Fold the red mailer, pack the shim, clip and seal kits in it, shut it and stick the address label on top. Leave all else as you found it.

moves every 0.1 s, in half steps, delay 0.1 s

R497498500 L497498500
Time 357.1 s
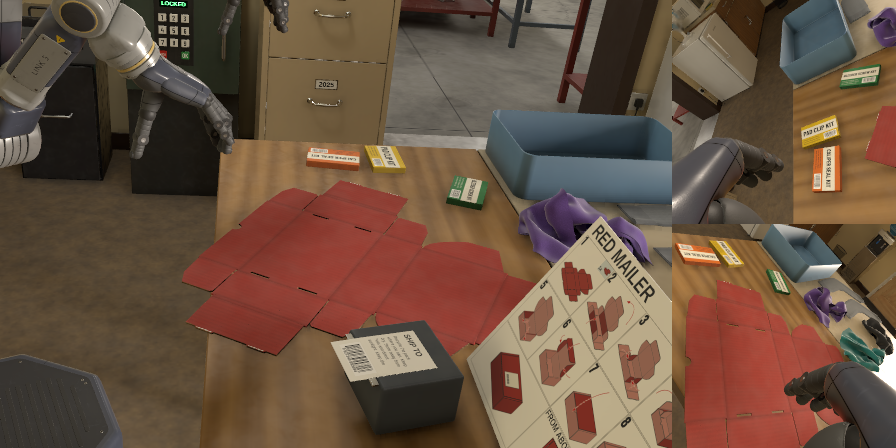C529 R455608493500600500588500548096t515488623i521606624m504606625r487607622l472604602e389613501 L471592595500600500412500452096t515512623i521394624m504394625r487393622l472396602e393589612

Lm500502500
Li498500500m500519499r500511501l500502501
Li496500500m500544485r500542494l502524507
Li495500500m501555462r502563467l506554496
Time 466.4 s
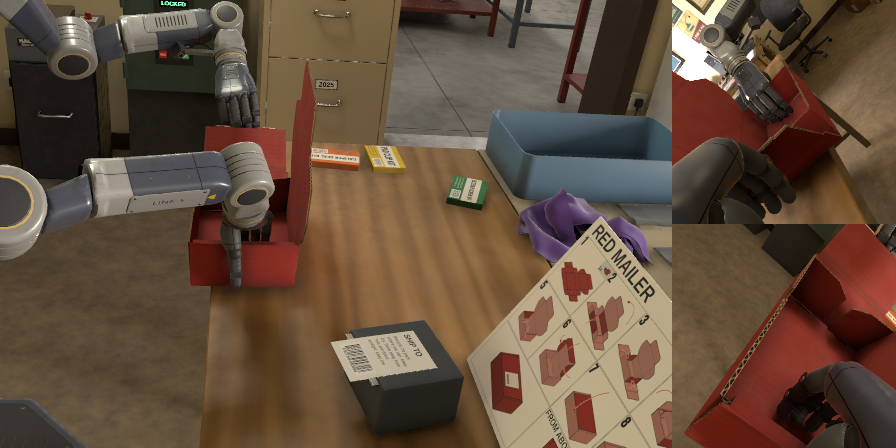C529 R476662502504600496491505599056t515511624i521581625m504583625r487583622l472586609e415609438 L464644588519596478491524597030t515476625i521430626m504431625r487429622l472427609e384614608

L508468431492502509500m500499500
Ri500497500 L508476428492504509500
Ri500498500 L510484429492504509500
L511494430493502507500
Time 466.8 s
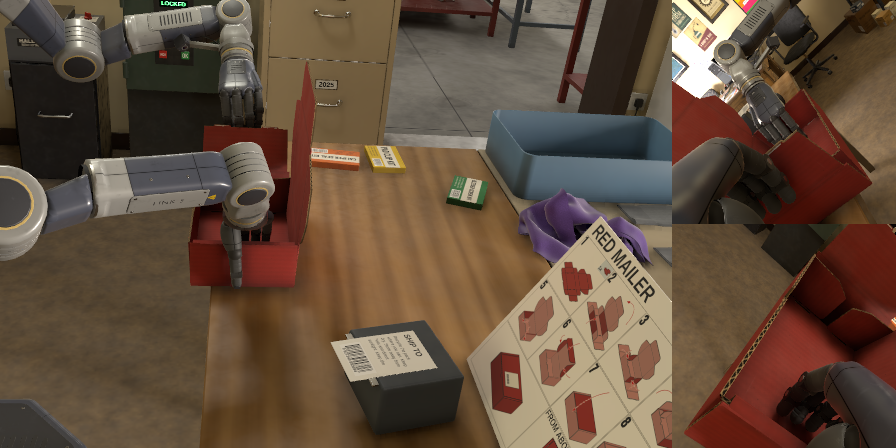C529 R476662502504600496491505599057t515511624i521581625m504583625r487583622l472586609e415609437 L466637573512595472491529595031t515476625i521430626m504430625r487429622l472427609e388614605

L513504435494502506500
Ri500498501 L510518443m501499501e512502484
L506528453
Ri500499501m500499500 L502538466504500501500m500498501
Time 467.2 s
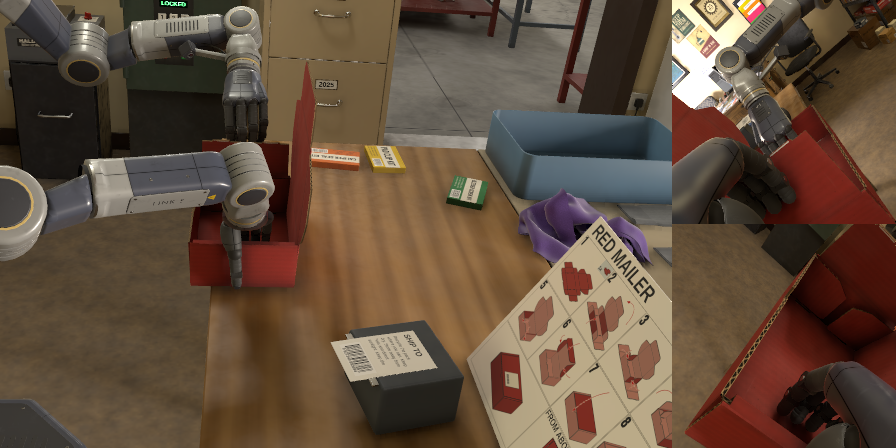C529 R476662502504600496491505599057t515511624i521582625m504583625r487583622l472586609e415609437 L468637559507594468491533594030t515476625i521430626m504431625r487429622l472427609e392614600

L501544473507500501500
L501548484513500501500m499500500
L501548490518500501500i500499500
L498548493524500501500
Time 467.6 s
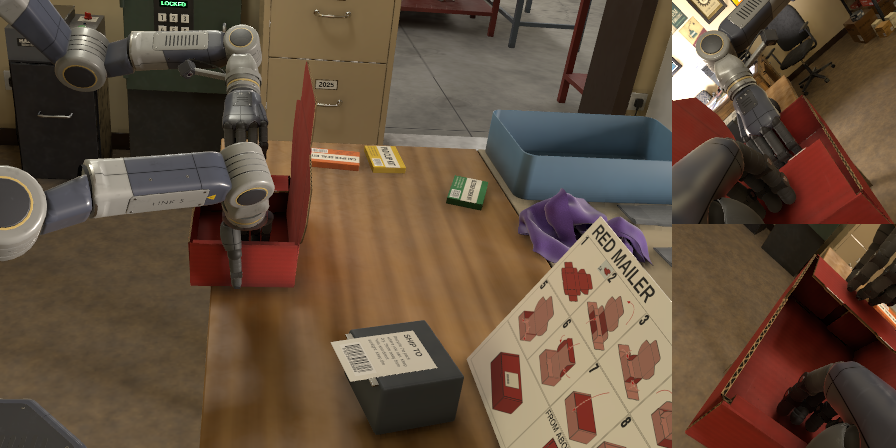C529 R476662502504600496491505599056t515511624i521582625m504583625r487583622l472586609e415609437 L469646554506596472491528595031t515476625i521431625m504429626r487429622l472427609e392616598

L500548494528500502500
Ri501500500 L498548496531500505500m500501500
L500542497533500504500i500501500m500502499
L500536497533500504500
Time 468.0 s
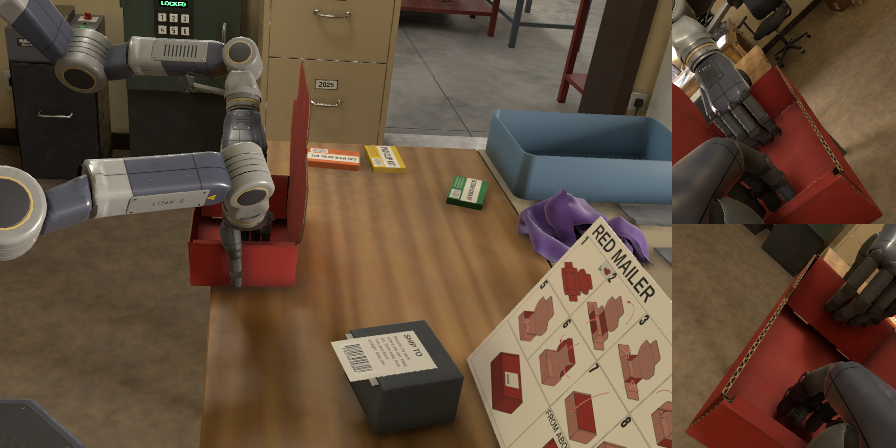C529 R476662502504600496491505600057t515511624i521582625m504583625r487583622l472586609e415609437 L469655553504599491490510599032t515476625i521429625m504429626r487429622l472427609e394615596

L501528496528500502500i500502500m501502500
Ri500499501 L499516499518500501500
hold
L499502501
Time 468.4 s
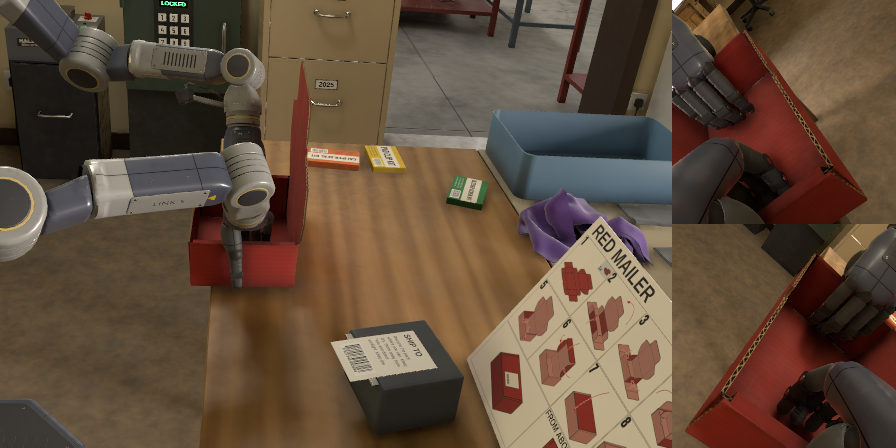C529 R476662502504600496491505600057t515511624i521583625m504583625r487583622l472586609e415609437 L469661552502599510490490599031t515476625i521430626m504430625r487429622l472427609e396614595

Li500502500
L500502503t500495500i500501500m500501500r500505500l500505500
L502502504
L503502508t500495500m499500500r500505500l500505500
Ri500500501 L502502510t500493498i500505499m500503499r500502499l500503500
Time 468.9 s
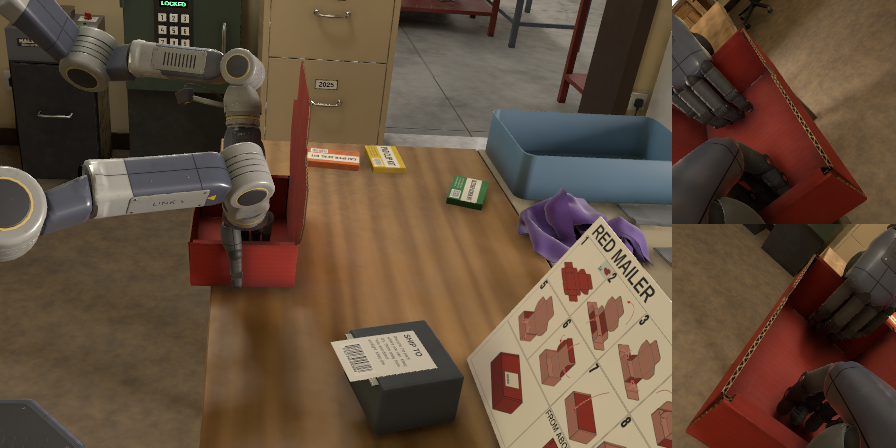C529 R476662502504600496491504600057t515511624i521583625m504583625r487583622l472586609e415609437 L469661552503599511491490599029t515474625i521430626m505430625r487432622l472431609e396614595

L502504510t501481494i499513497m500507498r500504499
L500504511499498499500t503470487i499520494m500511496r501506498
L500502511494498500500t503469487i499520494m500511497
L502502513492498503500i499520493m500511496r501506498l500501500
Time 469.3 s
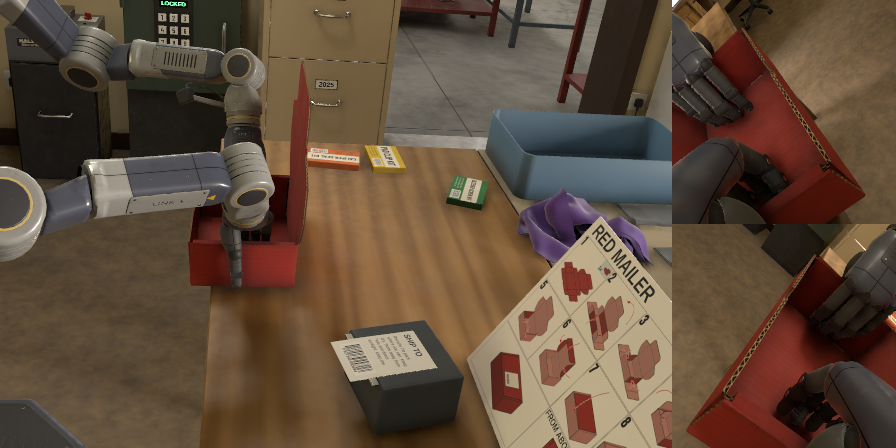C529 R476662502504600496491504600057t515511624i521583626m504583625r487583622l472586609e415609437 L469661553503599510491490599023t516469624i521431625m504431625r487432622l472434609e396614595

Ri501500500 L503500508487500507500i500518494m500509497r500505499l500502500
L503496503483500509500t503477490i500516495m500508498r500504499l501503500
L503496500480500512500i500514495m500504499r500501500
Rt501500500i500502500 L501496501479500513500t502480491i499515495m500505499r500501500l500503500
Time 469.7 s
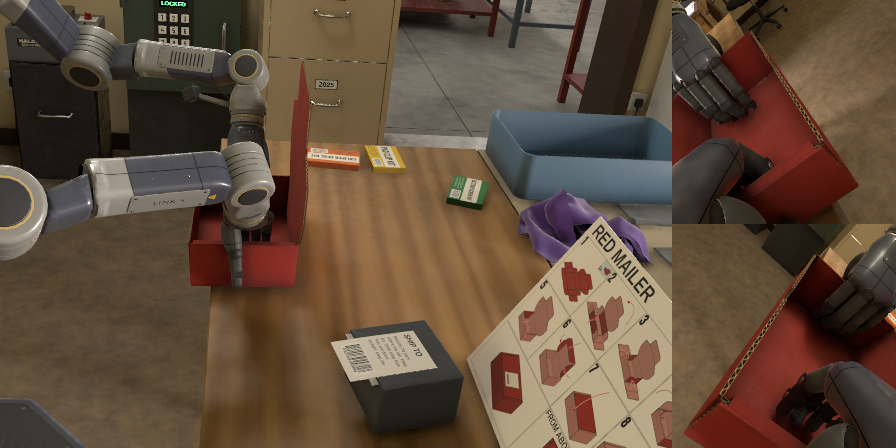C529 R476662502504600496491505599056t515511624i521581626m504583625r487583622l472586609e415609437 L469662556498600501490499600004t516459621i521440623m504439623r488438620l472436609e397614595

Ri500502500 L503496503479500516500t502479490i499516494m500506498l500503500
L503496503482502516500t502478490m501507498
L504496501485502516500i499517494m501508498r500502500l500502499
L503498500485502516500l500502499
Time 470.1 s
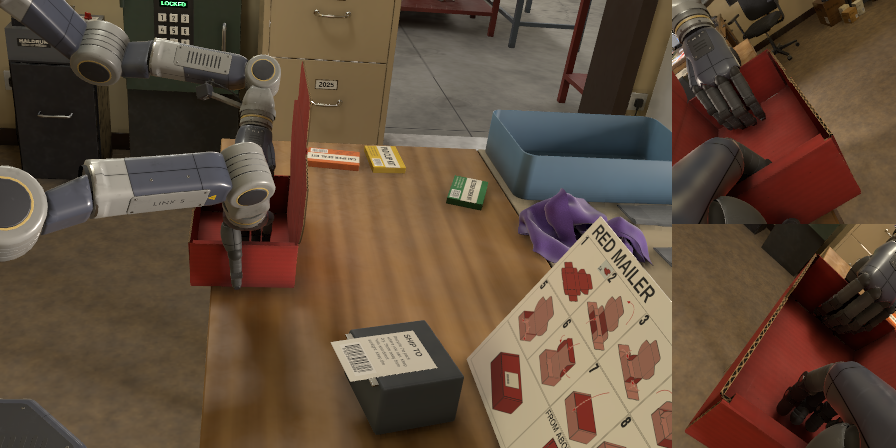C529 R476662502504600496491505599057t515511624i521582625m504583625r487583622l472586609e415609437 L470662556487598487490512599004t516459621i521440624m504440623r488438620l472438609e402610593

L501502501485502513500
L500508503487500507500t502475488r500502500
Ri500501501 L497514503
L496520502493496504500l499500500
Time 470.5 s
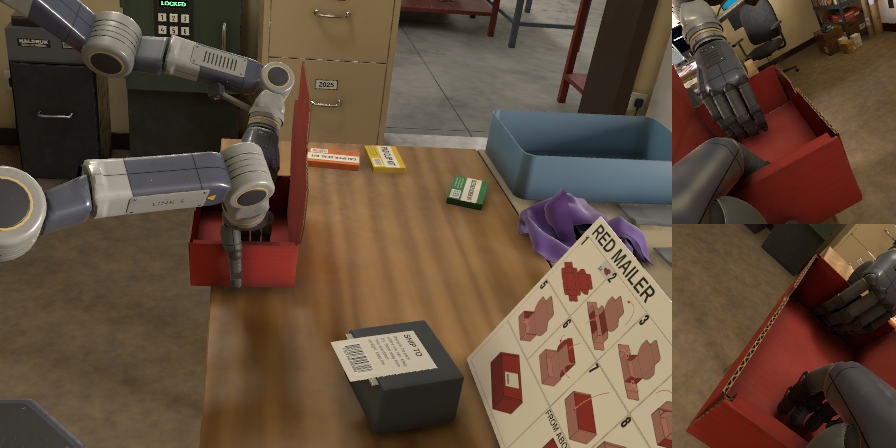C529 R476662501504600496491505600057t515511624i521583625m504583625r487583622l472586609e415609437 L470661556480595478493521598003t516460622i521442625m505442624r488440620l473439609e408605591

L494524503
Ri501501500 L494524503t503473487i500514494m500505498r500502500
hold
Ri502501500
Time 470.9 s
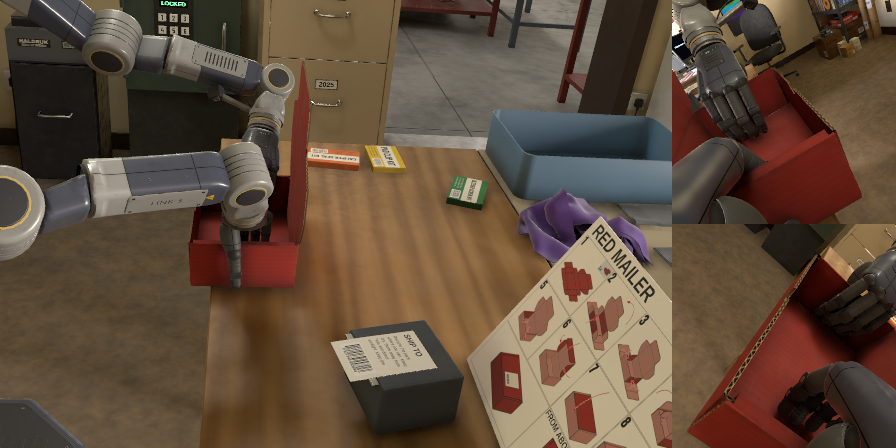C529 R476662501504600496491505600057t515511624i520583625m504583625r487583622l472586609e415609438 L470662556481595477494523597003t517460622i521442625m504442624r488442621l473437609e409604590

hold
Ri502501501 L493524502t502477489i498513494m500504498r500502499l500501500
L490528499495492509500t501482492i499510496m500502499r500501500
L489532497t500486495i499508497m500501500
L489534497495494509500t500488496i500506498l499500500
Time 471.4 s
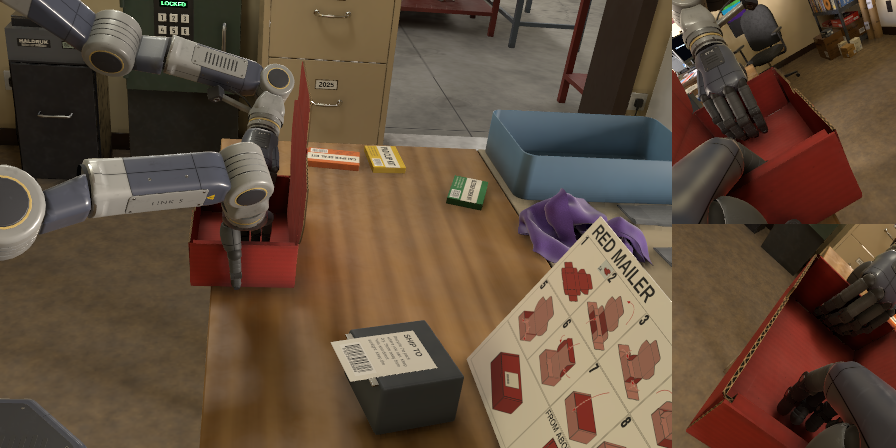C529 R476662502505600496491505600057t515511624i521583625m504583625r487583622l472586609e415609438 L470662555481595476494523597004t517460622i521442625m504442624r488442621l473437609e409604590

L487538499t500490497i499505498m500500501
L486540497t499491498i500504499m500499500
L484542499t499492498i500503499
Lt499492498l501500500
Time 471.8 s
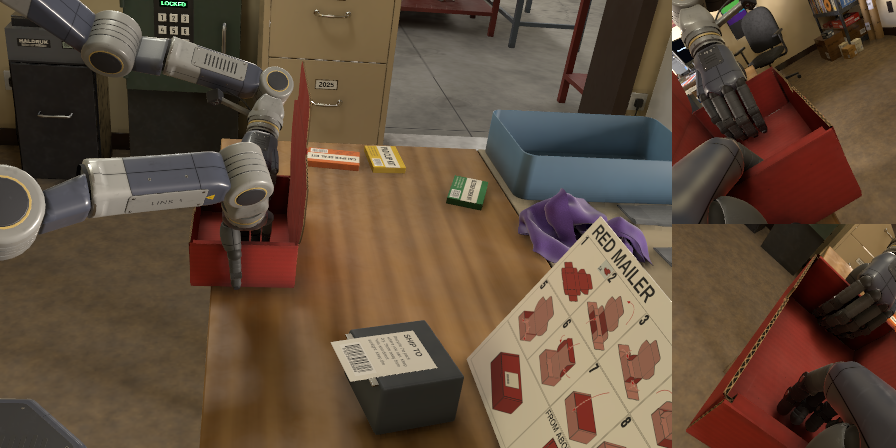C529 R476662501505600496491505600057t515511624i521583625m504583625r487583622l472586609e415609438 L470663555482595475494524597006t517463623i521443624m504442624r488443621l472436609e409605590

Li500501499
Lt499492498r500499500
Li500501500
R497516497 L486532500499494510500i500502500l500499500
R497512497 L491516497503492500500t499491497
R497506497 L496500496507490490500e455536526
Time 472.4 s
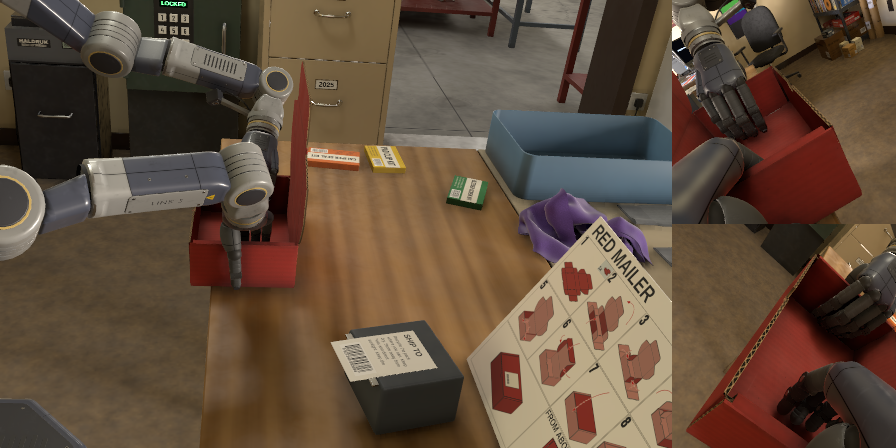C529 R476662501505600496491505600057t515511624i521583625m504583625r487583622l472586609e415609438 L470663555482595476494524597007t517463623i521442624m504441624r488442621l472435609e408605590

R497500497 L494492494511490483500
R496492499 L493488493512490479500i499503499
R501482499 L498488493512492479500
R510472498 L507490496514494483500m500501500
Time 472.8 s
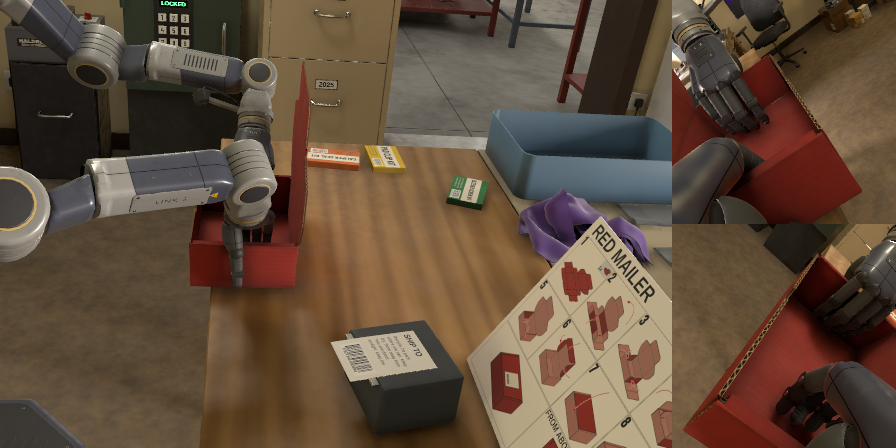C529 R476662501504600494491506599057t515511624i522583626m504583625r487583622l472586609e415609437 L470662555496599484491516598006t517462623i521442625m504440624r488441621l472434609e398613595

R518462501i499499499 L521494498513494490500t500492498
R523456502 L533496504510494496500i500504499
R514450503 L541498503r500503499
R503446500 L543500505501498501500i500505498m500502499
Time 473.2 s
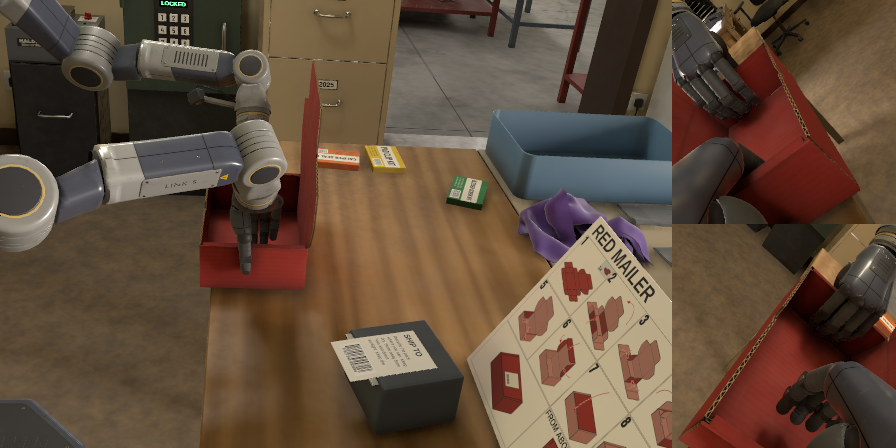C529 R480654501504600494491507599057t515511624i522583625m504583625r487583622l472586609e419604438 L475661555505600493488508599006t516462623i520441625m504440625r488440621l472434609e398613595

R499442499 L537500502m500503499
R497444497 L527500501t501491497
R497452500e514476497 L516500501499500499500
R499464501e511478497 L507502501497500497500
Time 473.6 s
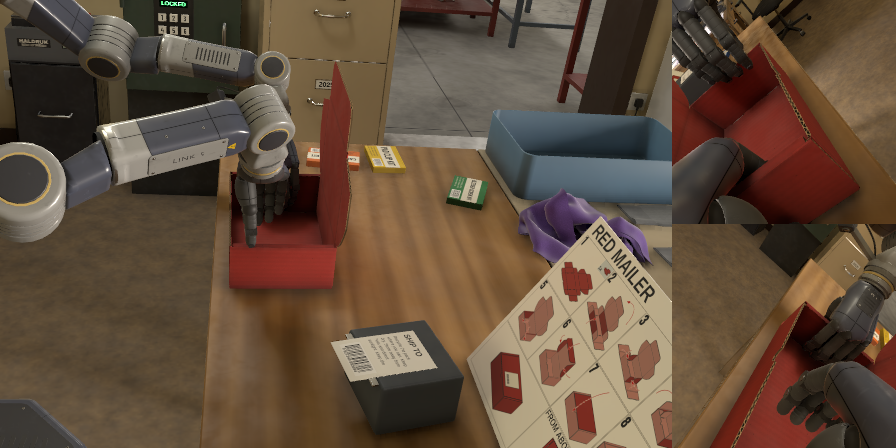C529 R481642501504600493491507599057t515511624i521583625m504583625r487583622l472586609e422600437 L484661556504600493487507599006t516462623i521442624m504441624r487440621l472434609e406607592

R497480500
Li500505499
hold
hold
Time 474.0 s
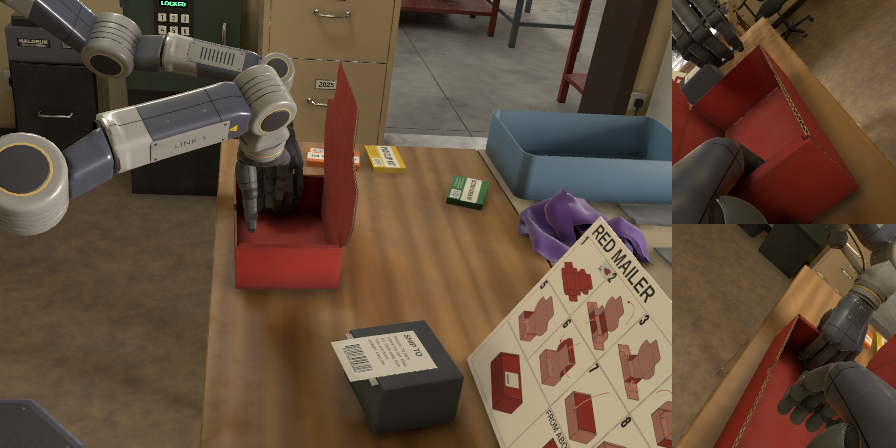C529 R481637501504600493491507599057t515511624i521583625m504583625r487583622l472586609e423598436 L485661556505600492487508599006t517462623i521442625m504441624r487440621l472434609e407606591

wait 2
R496498499 L497500503
hold
L496498502
hold
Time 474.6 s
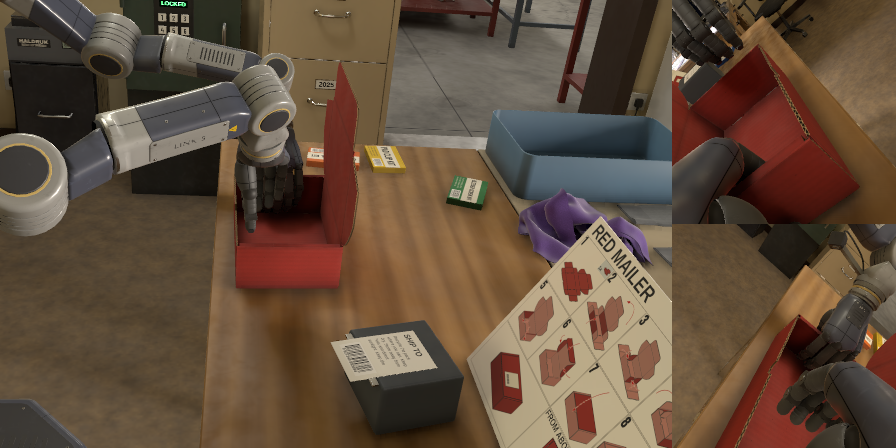C529 R480637501504600493491507599057t515511624i521583625m504583625r487583622l472586609e423598436 L485662556504600492487508599006t517462623i521442625m504441624r487441621l472434609e407606591

hold
R481496482500516500500t500496500i500504500m500504500r500504500l500504500 L497500500t501493498i500504499m500501500
R464492465503532500500t500488500i500512500m500513500r500513500l500511497 Lt500498500i500501500r500501500
R457490459503538500500t500480499i500517501m500520500r500517500l500516494 Lt500501500i500499500m500499500r500499500l500499500
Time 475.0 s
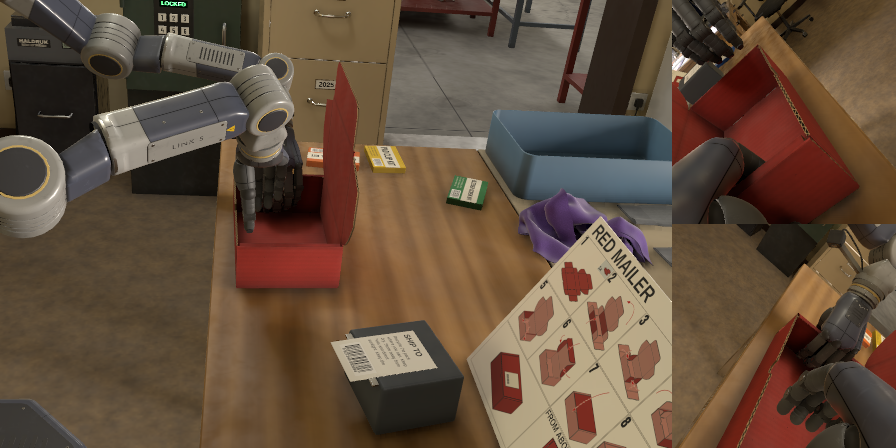C529 R479637500504600493495507600058t515510624i521584625m504583625r487584622l472587609e421599434 L485662556504600492487508599006t517462623i521442625m504441625r487441621l472434609e407606591

R455490460503538500500t500481499i500518499m500519500r500518500l500511495 Lt500502500i500498500m500498500r500497500l500497500
R457490461503536500500l500508496 Lt500503500i500497500m500496500r500496500l500496500
R458490460503536500500r500506500 L499498501t500504500i500496500m500495500r500495500l500495500
R458490460501538501500 L499492501t499513500i500488500m500488500r500490500l500489500
